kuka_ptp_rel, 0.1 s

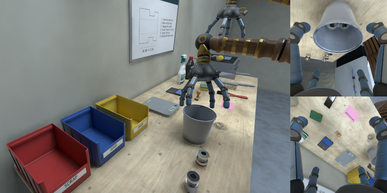R joints -7 105 82 88 75 99 7, 604 -635 439, 0 0 -100, 0 100 0, 195, tips 0 -110 179, 109 0 179, 0 109 179, -109 0 179. L joints -79 78 86 75 -103 -107 76, 547 -137 187, -25 43 -87, -31 -88 -35, 184, tips 0 102 179, 103 0 179, 0 -102 179, -103 0 179. Torso joints 454. Camera 420 502 498, 51 -75 -43, -82 -57 3

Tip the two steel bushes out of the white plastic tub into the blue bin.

R: PTP_REL {A1 0.01, A2 0.05, A3 -0.04, A4 -0.03, A5 -0.04, A6 0.05, A7 0.00}
L: PTP_REL {A1 0.26, A2 -0.25, A3 2.02, A4 -0.92, A5 -0.10, A6 1.85, A7 1.15}
L: GRIP(178.8)
L: SET_middle({middle_x 0.0, middle_y 1.1, middle_z 0.0})
